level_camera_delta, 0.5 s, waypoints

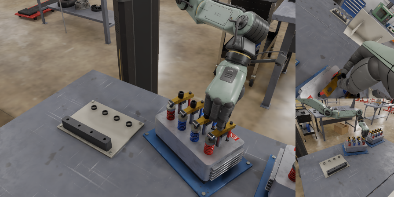R 205 504 546, -3 100 -2, -59 -3 -81, 4, tips 19 40 149, 22 72 150, 8 54 83, -13 51 74. Base. Camera 703, 0 61 79, 100 1 0

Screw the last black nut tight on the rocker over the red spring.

R500500500500500500497t485504500i514497500m500500500r500500499 B500500500
